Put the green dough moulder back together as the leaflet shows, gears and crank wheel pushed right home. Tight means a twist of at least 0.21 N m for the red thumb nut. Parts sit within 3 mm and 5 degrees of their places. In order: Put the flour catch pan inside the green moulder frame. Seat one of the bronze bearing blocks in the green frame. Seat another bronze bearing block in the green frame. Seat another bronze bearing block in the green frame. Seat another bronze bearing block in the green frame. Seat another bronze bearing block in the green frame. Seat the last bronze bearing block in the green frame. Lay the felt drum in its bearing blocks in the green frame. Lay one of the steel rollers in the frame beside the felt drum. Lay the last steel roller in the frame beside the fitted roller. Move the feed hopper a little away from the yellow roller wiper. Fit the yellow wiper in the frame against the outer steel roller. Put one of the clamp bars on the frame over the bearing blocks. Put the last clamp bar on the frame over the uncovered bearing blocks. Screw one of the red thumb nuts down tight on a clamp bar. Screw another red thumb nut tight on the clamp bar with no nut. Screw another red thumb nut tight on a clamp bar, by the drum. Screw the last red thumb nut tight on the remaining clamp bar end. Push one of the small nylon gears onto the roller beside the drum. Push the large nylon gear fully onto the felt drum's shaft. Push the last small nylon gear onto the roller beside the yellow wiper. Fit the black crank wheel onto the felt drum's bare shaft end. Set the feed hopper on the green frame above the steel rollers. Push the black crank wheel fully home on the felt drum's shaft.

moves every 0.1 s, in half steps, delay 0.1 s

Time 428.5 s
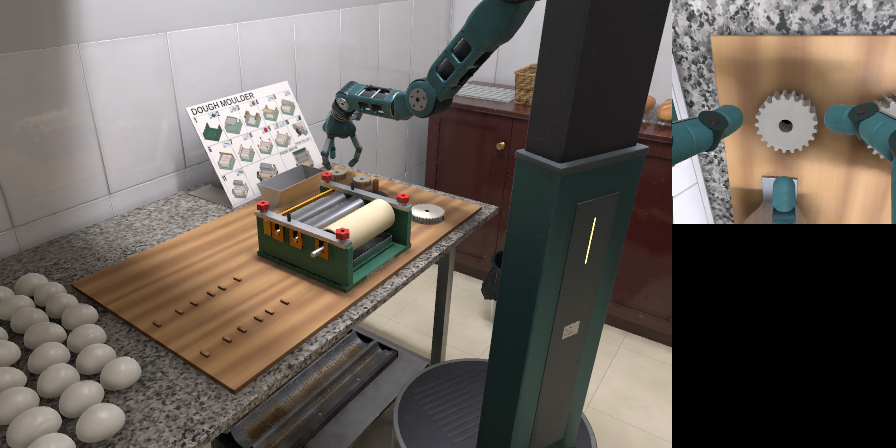C526 R500645649495599513535514407066t500458652i536521653m464521653e555580579

R500498500
R500498502
hold
hold
hold
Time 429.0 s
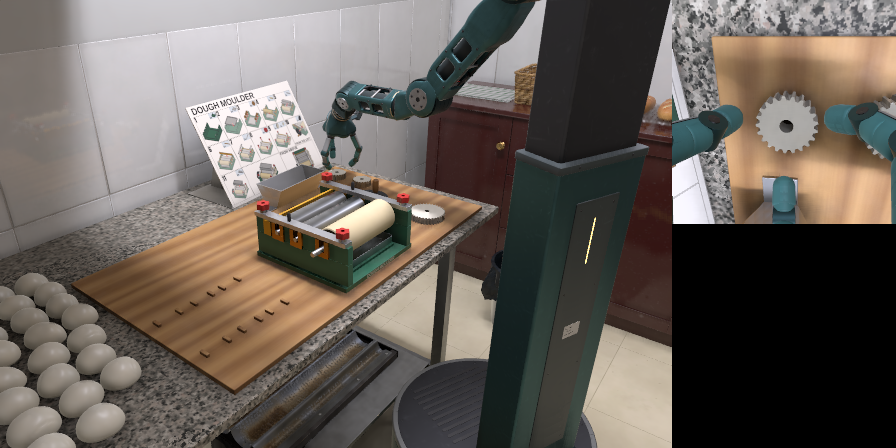C526 R500645650495599513535514407066t500458652i536521653m464521653e555580579

R500508500
R498516498
R498524498
R498530500
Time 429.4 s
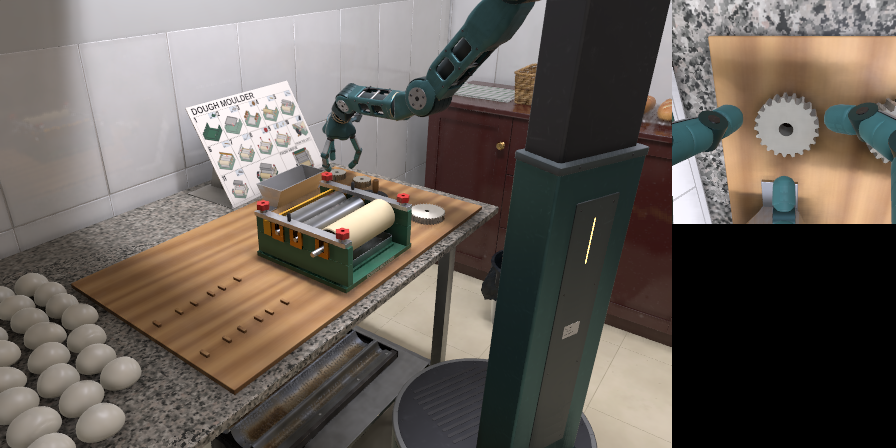C526 R500648650495599513535514407066t500458652i536521653m464521653e554579580

R498530500
R498524500
R500518500
R500514500
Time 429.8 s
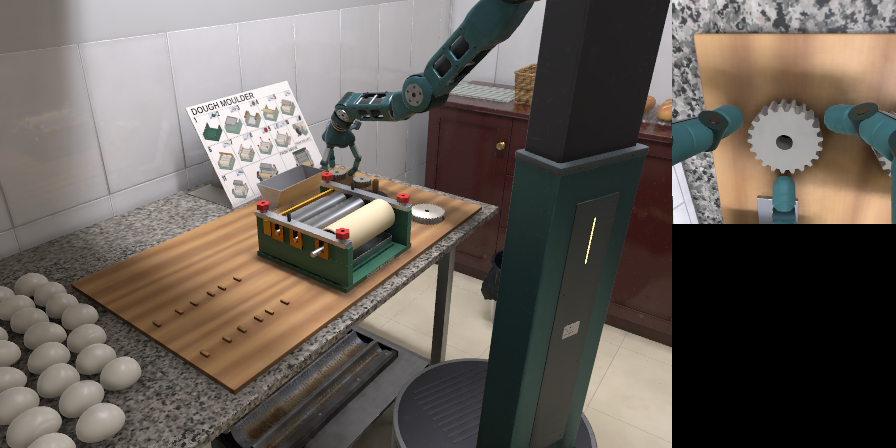C526 R499653650495599513535514407066t500458652i536521653m464521653e553577581

hold
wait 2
Rt500505500i495497500m505497500
hold
Rt500505500m505497500
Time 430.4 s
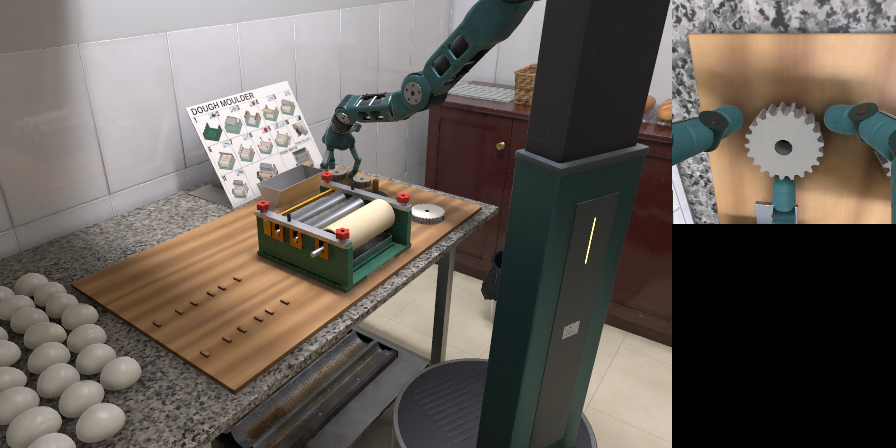C526 R499654650495599513535514407064t500460652i535520653m465520653e552577582

Rt500505500i495497500m505497500
Rt500505500m505497500
Rt500505500i495497500m505497500
Rt500502500i498499500m502499500
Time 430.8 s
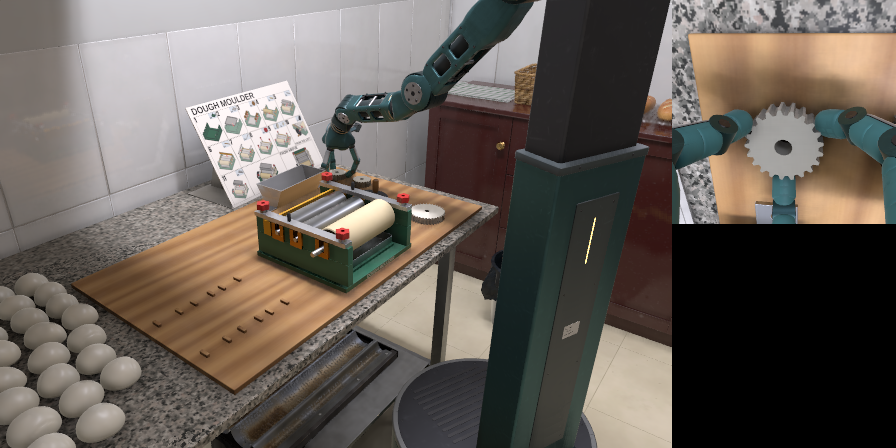C526 R499654650495599513535514407049t500467652i529517653m472516653e552577582

Rt500509497i487493495m513493495
Rt500520492i475486487m525486487
Rt500527488i467481480m533481480
R502494500
R502482498
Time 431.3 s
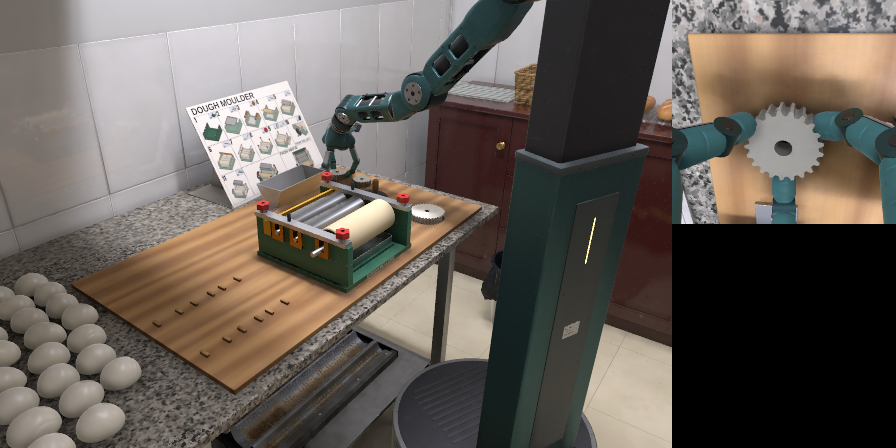C526 R499654650495599513535514407044t500469652i527515652m474515652e552577581

R507470493496504501500
R515460481492508500500
R526458465488514500500
R538462444480520502500
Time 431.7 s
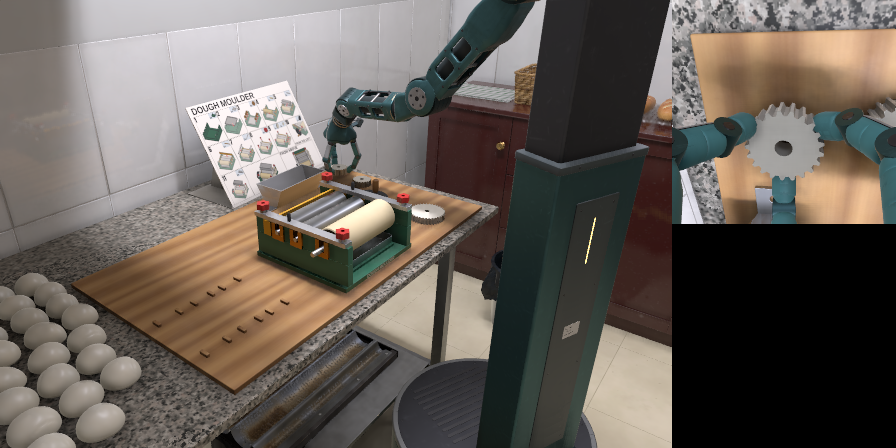C526 R502647647495599510531511405044t500469652i527515652m474515652e557582577

R548466430474524503500
R551468423472528501500
R548470420468528504500
R543472416465526507500
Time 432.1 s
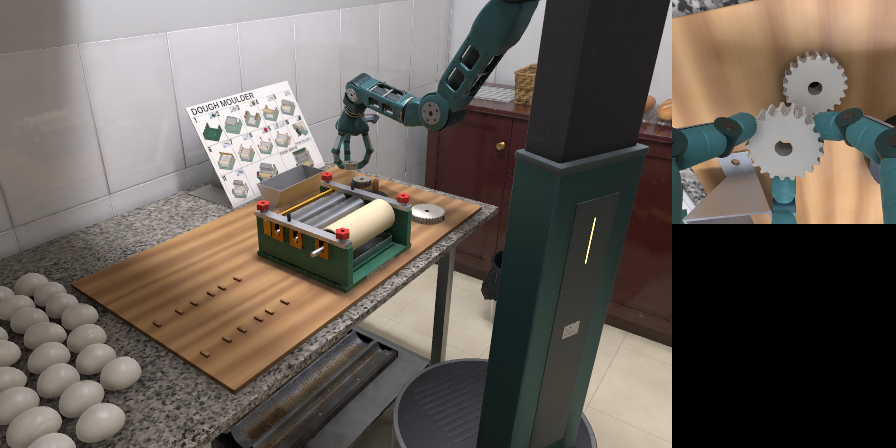C526 R510641634493600496515497401044t500469652i527515652m474515652e563587571

R536474412457526508500
R525478408451526511500
R517480407446524514500
R513484406442524515500
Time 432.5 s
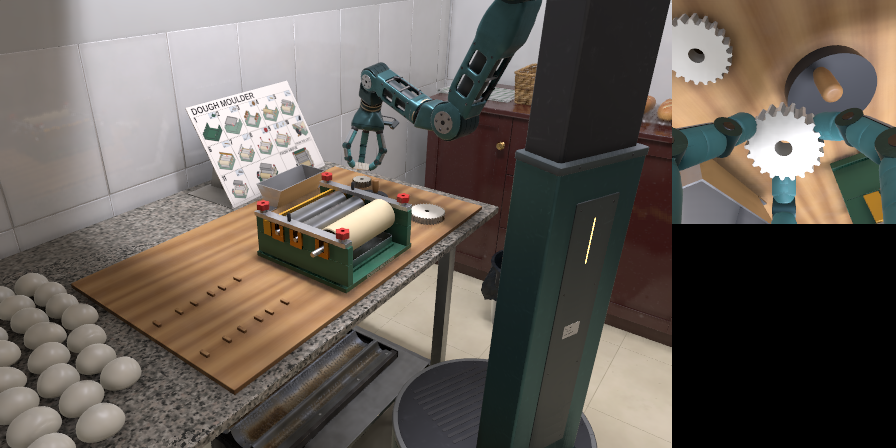C526 R518634611481592466496464407044t500469652i527515652m474515652e571591566

R513488406438524516500
R515494408436524516500
R517502409434524517500
R520512411436526514500
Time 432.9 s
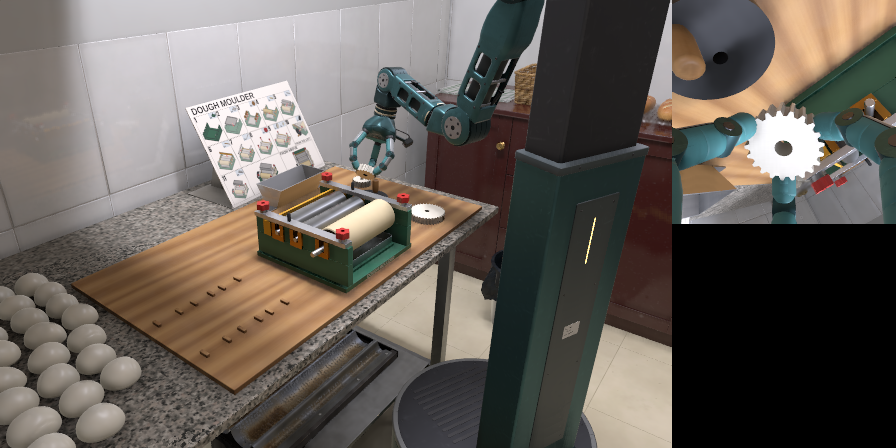C526 R520632593465570438489432428044t500469652i527515652m474515652e576593564

R520520415437526514500
R521528419439526514500
R518528432447522512500
R512526447459518510500
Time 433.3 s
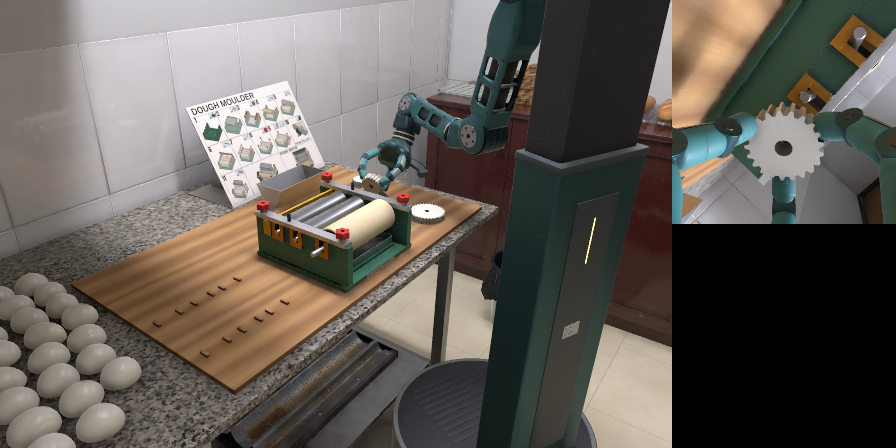C526 R524635572444528422489404473044t500469652i527515652m474515652e585597553

R506518468474512505500
R501508485488506502500
hold
hold
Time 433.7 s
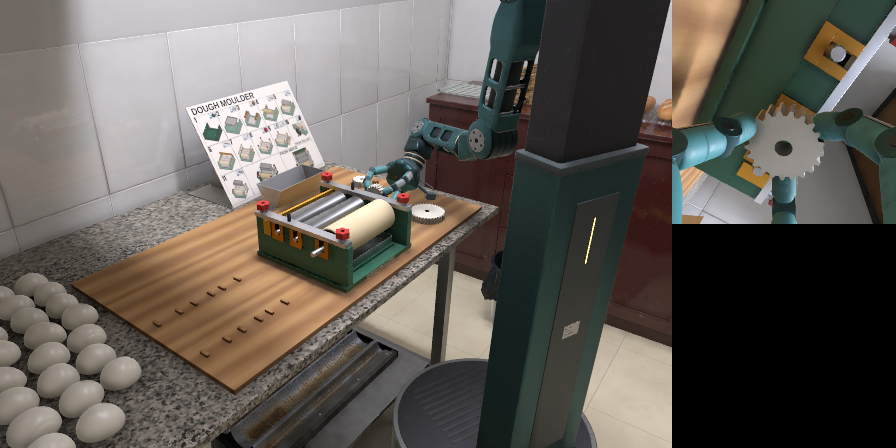C526 R525637567437513424491401490044t500469652i527515652m474515652e587597551

hold
hold
R497500496
R495500495
R495502493
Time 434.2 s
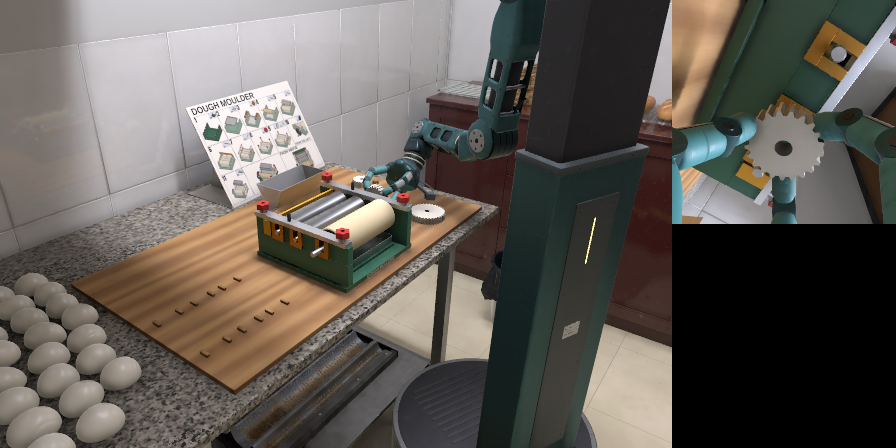C526 R524637566437514423491401489044t500469652i527515652m474515652e587597550

R493502493
R492500491
R494500491
R494500491
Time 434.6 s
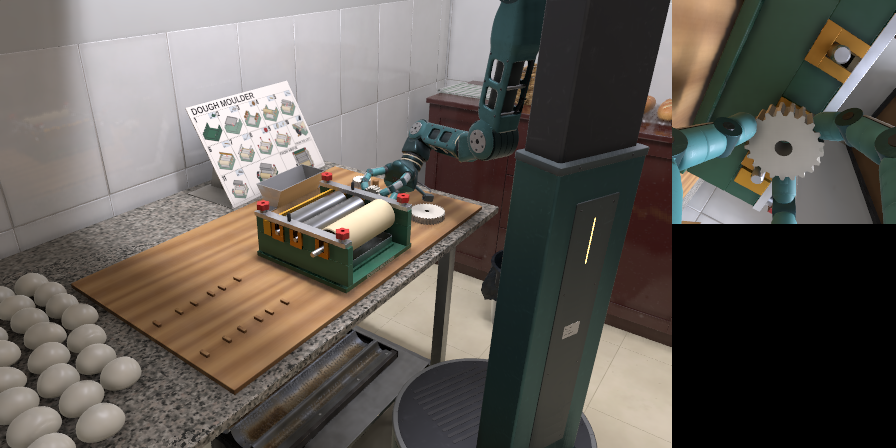C526 R523638564437514423491401489044t500469652i527515652m474515652e587597550

R494500491
R494500491
R494500491
R494500491m532483482
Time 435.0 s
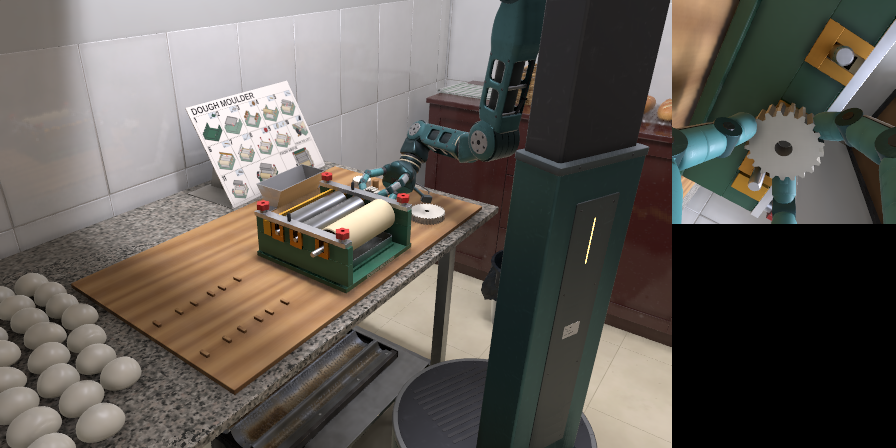C526 R521638563437514424491401489044t500469652i527515652m474515652e587597549

R494500491
R494500491
R492500491
R492500491
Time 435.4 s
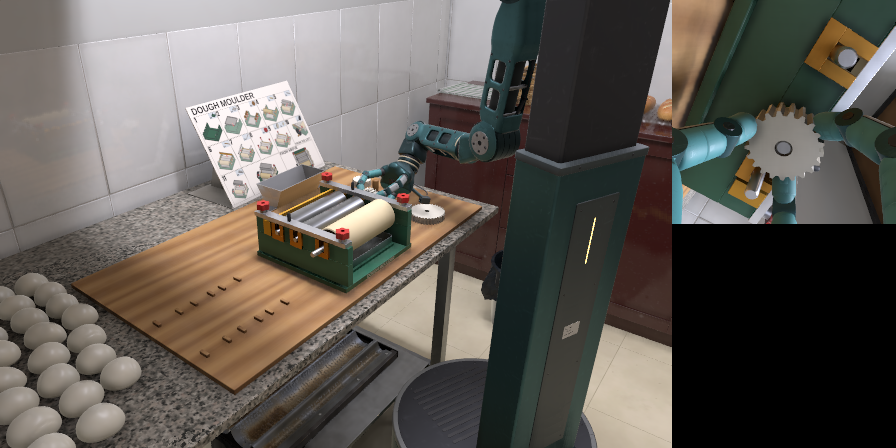C526 R520638561437514423491401489044t500469652i527515652m474515652e588597548

R494500491
R495500493
R495500493
R495500493
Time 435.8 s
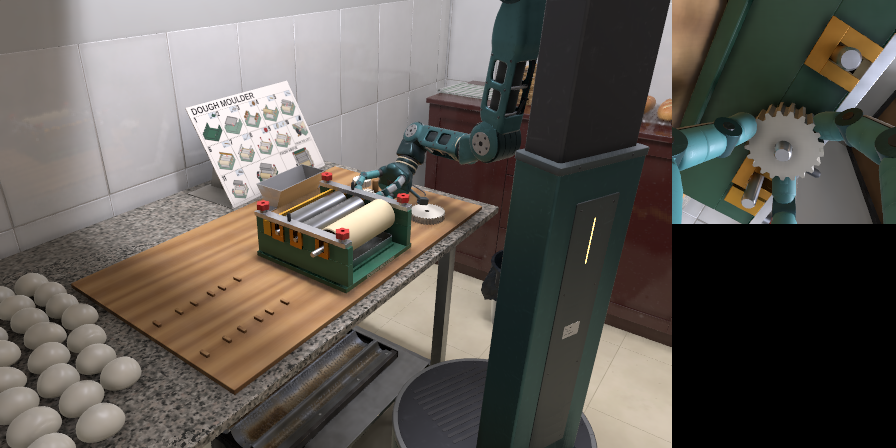C526 R518638559437514423491401489044t500469652i527515652m474515652e588597547

hold
R502500502
R503500504
hold
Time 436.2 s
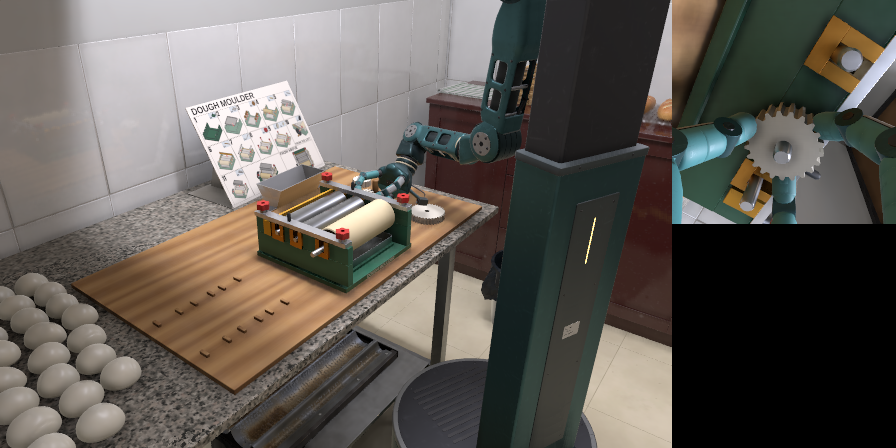C526 R518638559437514424491401490044t500469652i527515652m474515652e588597547

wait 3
Rt500513495i483490493m517491493
Rt500501500i499500500m501500500
Rt500499500i501500500m499500500
Rt500499500i501500500m499501500
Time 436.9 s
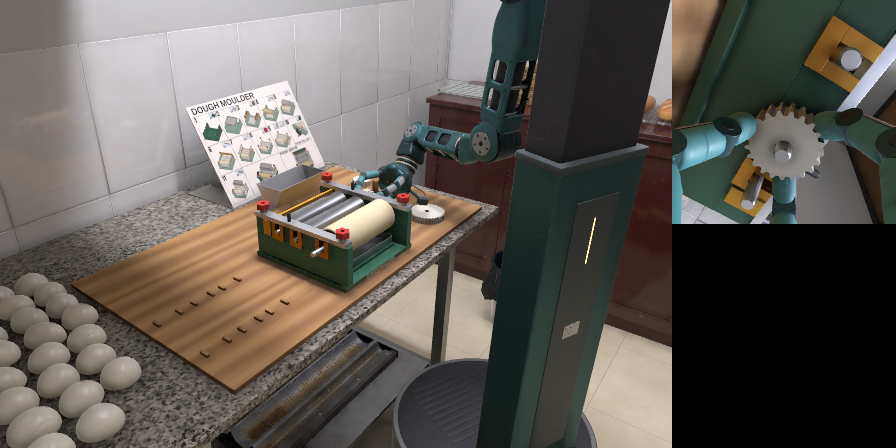C526 R518638559437514424491401489047t500468652i528516652m473516652e588597547

Rt500498500i501501500m499501500
Rt500498500i501501500m499501500
Rt500497500i503502500m497501500
Rt500498500i502501500
Ri502501500m497502500
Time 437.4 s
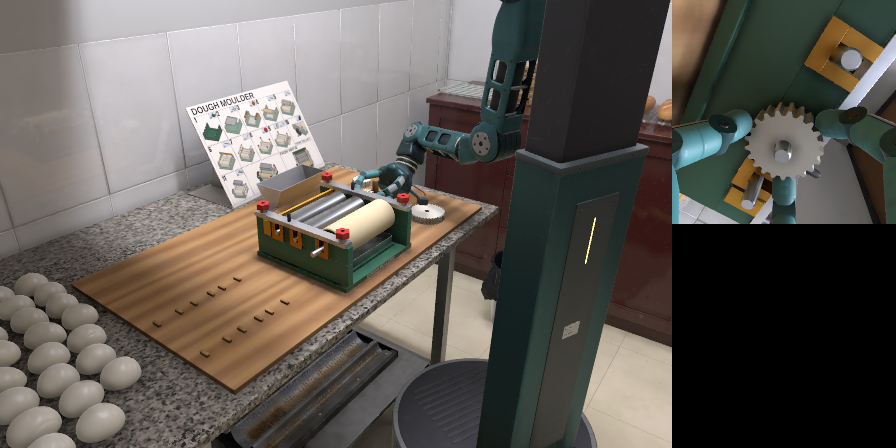C526 R518638559437514424491401489052t500465652i530517652m471517652e588597547

Rt500499500
R505500503
R508500511t500499500
R514500518
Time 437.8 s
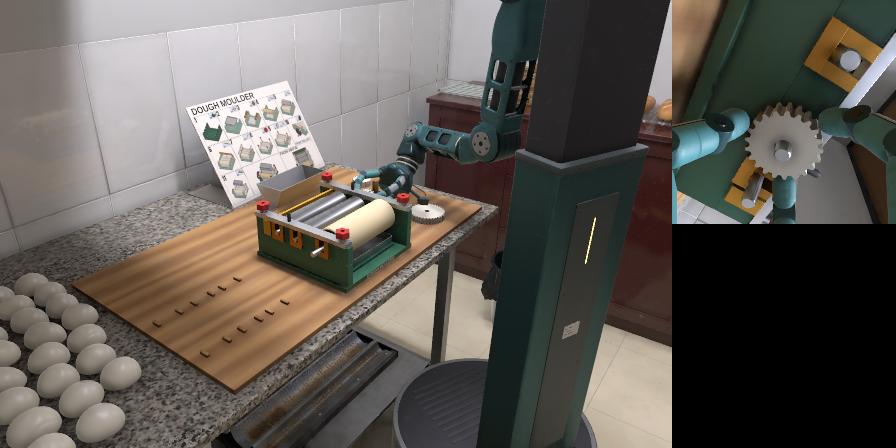C526 R519638560437514424491401489057t500463652i532518652m468519652e588597548

R519500523t500499500i501500500
R519500523
R516498519
R510500512
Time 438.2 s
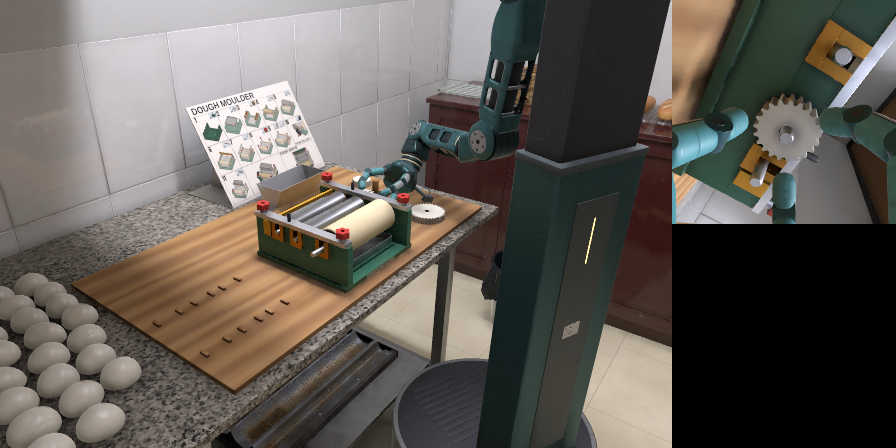C526 R523638564437514424491401490058t500462652i532519652m468519652e587597549

R505500505
hold
hold
hold
R507498505509498492500t500494500i505503500m495503500
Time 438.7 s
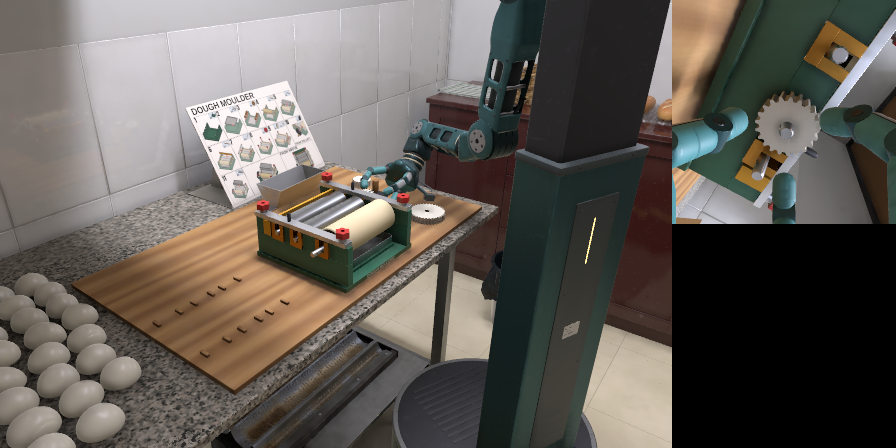C526 R524638566437514424491401489058t500462652i533519652m468519652e587597550

R516494509521496484500t500489500i510506500m490506500
R525490512536496473500t500485500i514508500m486508500
R531488512544496465500t500483500i515509500m484509500
R538488515550498462500
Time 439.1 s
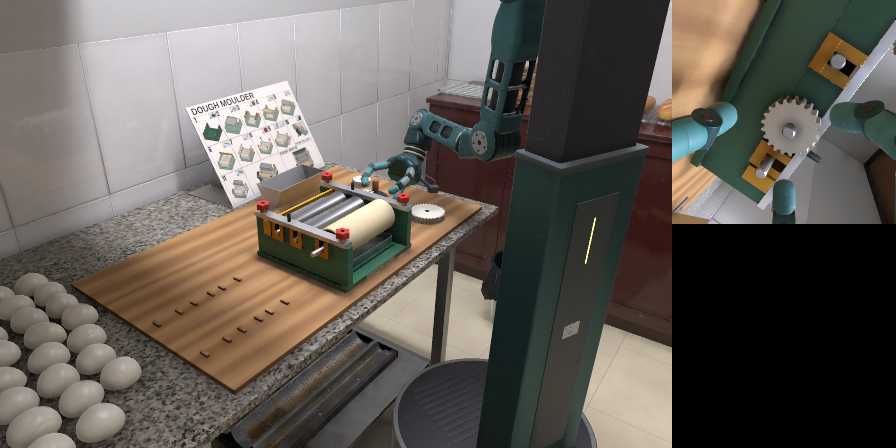C526 R528637568443537427477407471085t500449652i544525653m456525653e589597546

R541492515552498462500i506504500
R545500514551500460500
R550508515551500460500
R556516514551502458500
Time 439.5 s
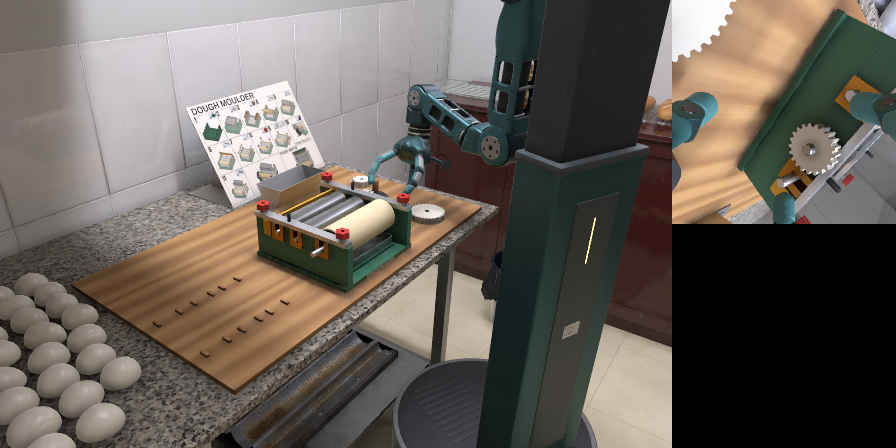C526 R536637571457572446456431443103t500440652i552530653m448530652e592598541

R559524513551502458500
R561528513549502460500
R559530513546502463500
R551526513539502468500
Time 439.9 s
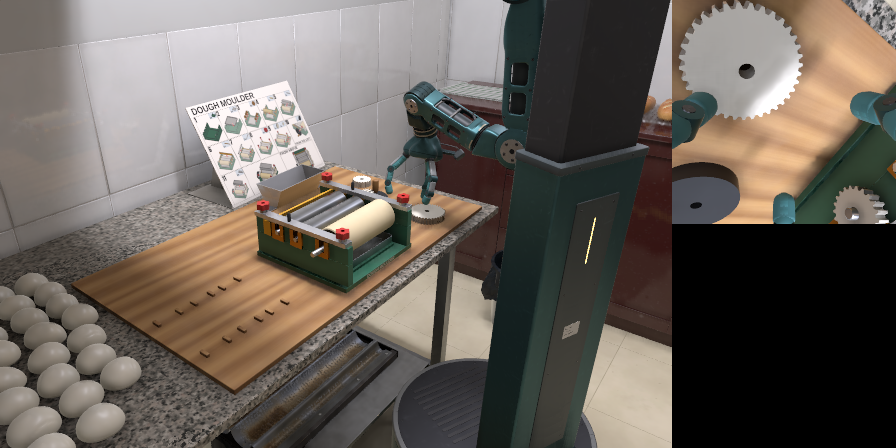C526 R549642575482596478440472425104t500440652i552530653m448530652e600597535

R540520509528502476500
R522510506516500487500
hold
hold
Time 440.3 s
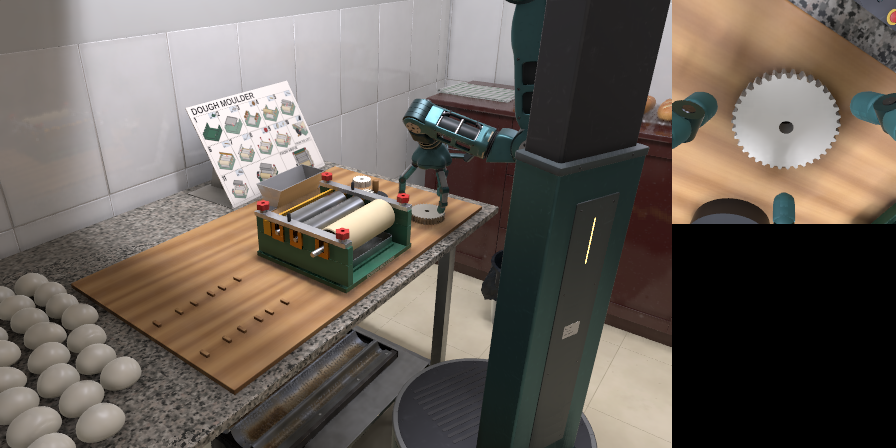C526 R558646578500600500437499423104t500440652i552530653m448530652e606596534

hold
R498508498
R497516496
R495522497
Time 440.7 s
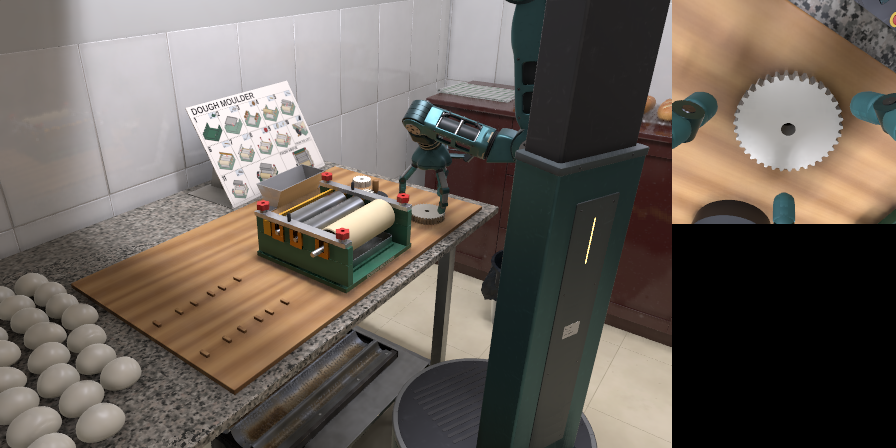C526 R558647578500600500437500423104t500440652i552530653m448530652e606596534

R495526497
R498526498
R500524498
R500518498
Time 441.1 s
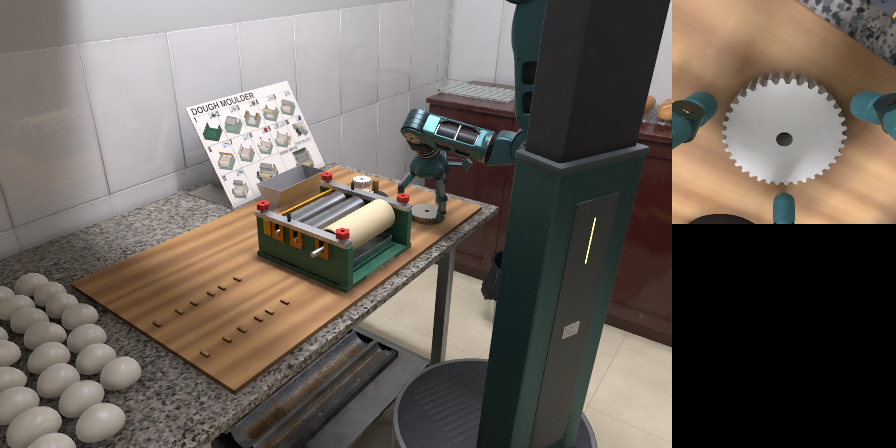C526 R557652577500600500437500422104t500440652i552530653m448530652e606596535

R500512500
R500506500
R500502500
hold
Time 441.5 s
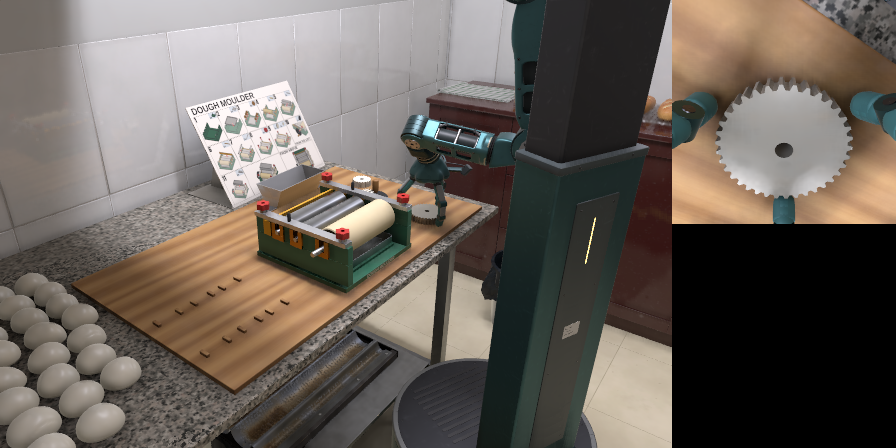C526 R557655577500600500437500423104t500440652i552530653m448530652e606596535

hold
Rt500507500i496498500m504497500
hold
Ri496498500m504497500
Rt500501500i496498500m504497500
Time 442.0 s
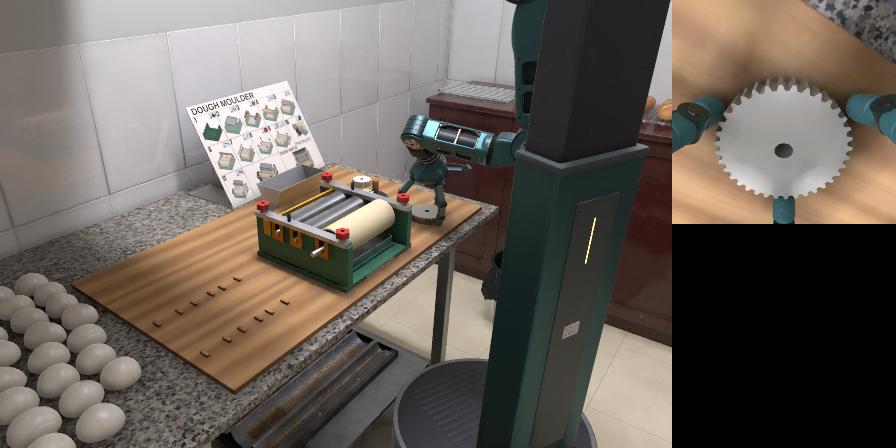C526 R557655577500600500437500423093t500446652i548528653m452528652e606596535

Ri496498500m504497500
Rt500503500i496498500m504497500
Rt500505500i496498500m504497500
Rt500505500i496498500m504497500
Rt500501500i499499500m501499500
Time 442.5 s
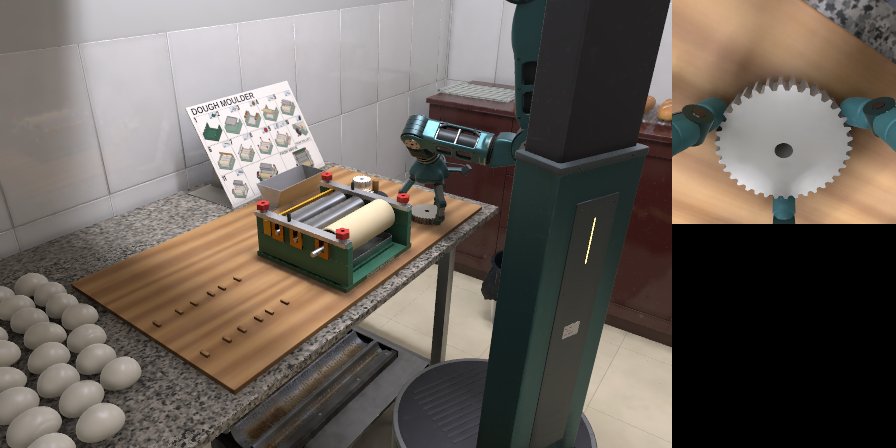C526 R557655577500600500437500422086t500448652i545526653m456525652e606596535

Rt500511499i485492498m514492498
Rt500522496i472484493m528484493
Rt500530493i464479487m536479487
R500494500
R500482500
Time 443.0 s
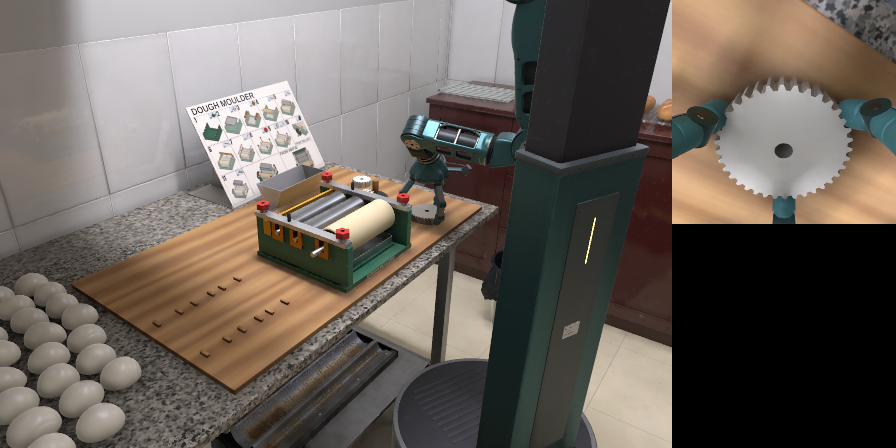C526 R557655577500600500437500422081t500451652i543525652m458524652e606596535

R495468497493500505500
R486462492482500514500
R479462486470498522500
R470466479457494531500
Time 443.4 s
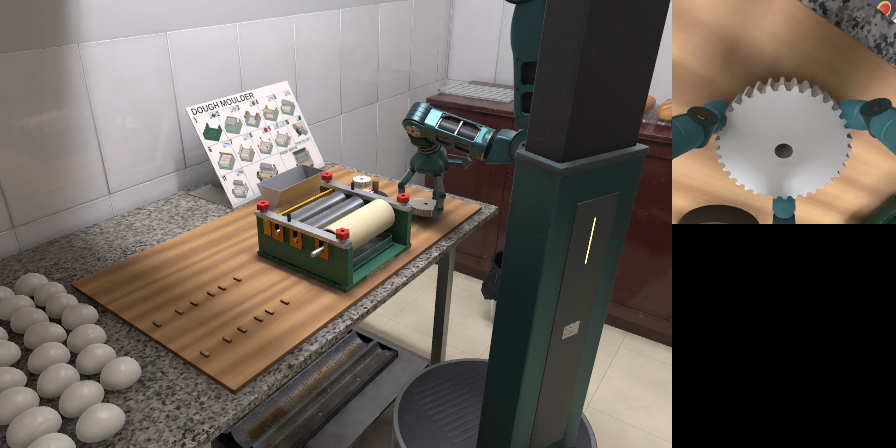C526 R555647575491599487438484423081t500451652i543525652m458524652e604596533

R465472474448492538500
R464478472445492545500
R468484471444494547500
R470488471444494549500
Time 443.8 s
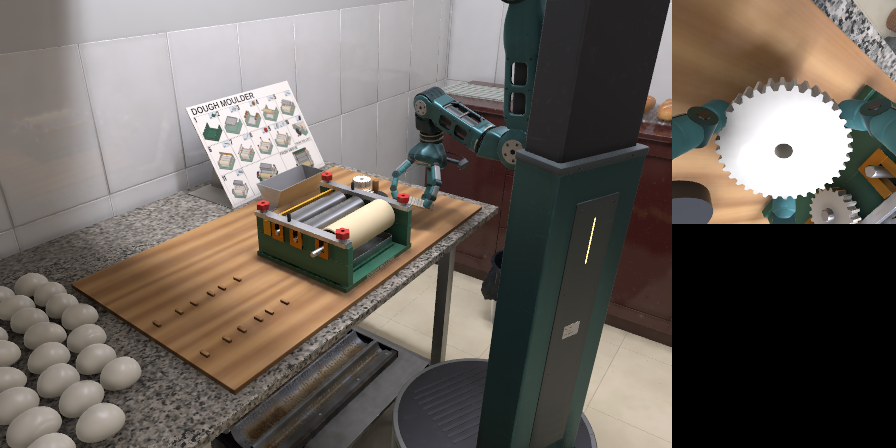C526 R547642568464579450454439436081t500451652i543525652m458524652e598597533

R472492471447496551500
R476496468449498552500
R480496469451500554500
R484494468453500554500
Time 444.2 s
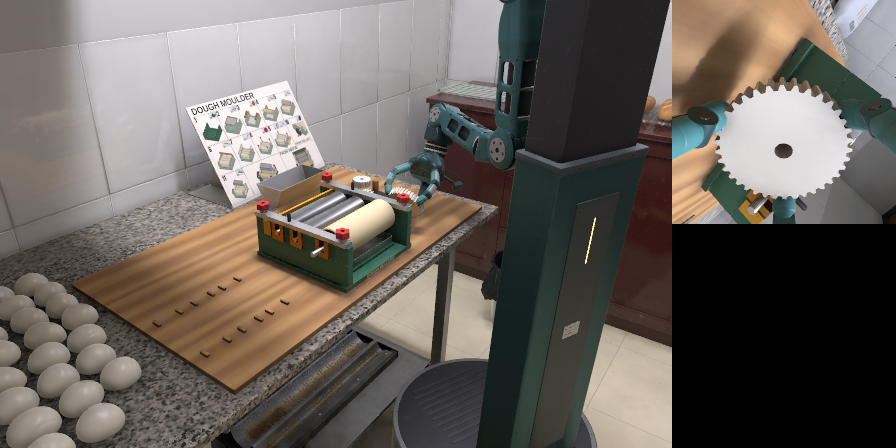C526 R541640561445542428482410461081t500451652i543525652m458524652e594597534

R489494474460502546500
R492496479470504536500
R495498485480504522500
R497498493492502510500
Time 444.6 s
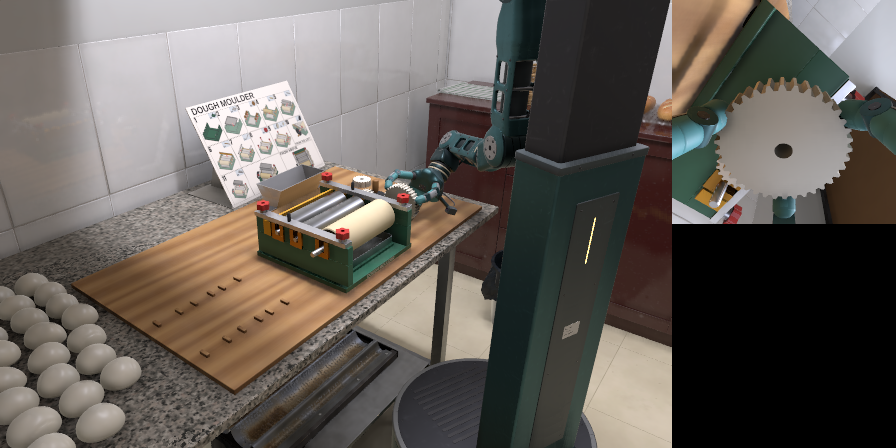C526 R539638556437503423511402487081t500451652i543525652m458524652e592598537

R500498498498500502500
hold
hold
R498500500
R497500496
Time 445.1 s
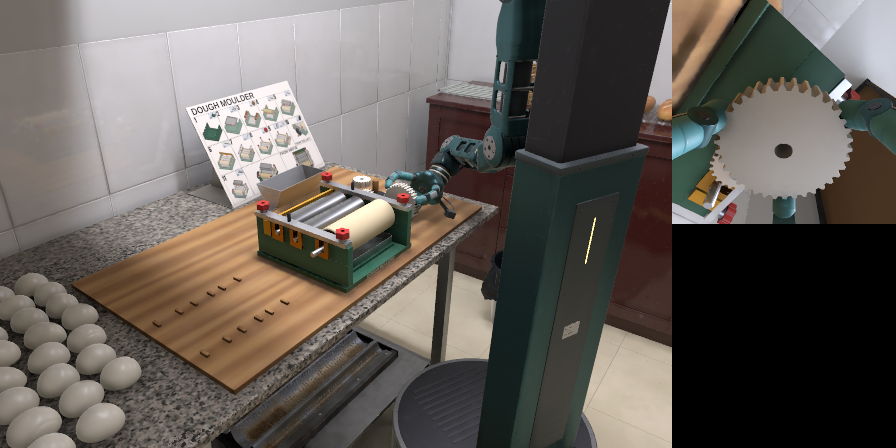C526 R538638555436500423514402489081t500451652i543525652m458524652e592598538

R495500493
R494500491502500498500
R494498489
R494498489
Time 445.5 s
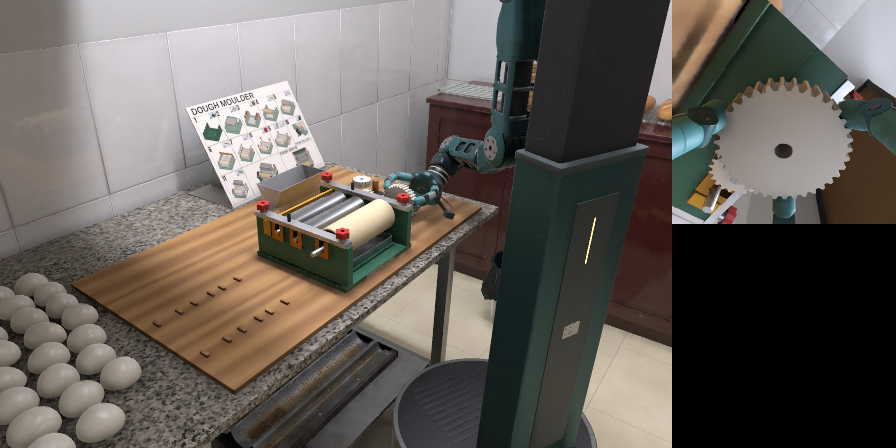C526 R537638554436501423513401488081t500451652i543525652m458524652e593597536

R492500491
R493500493
R492500491
R494500491
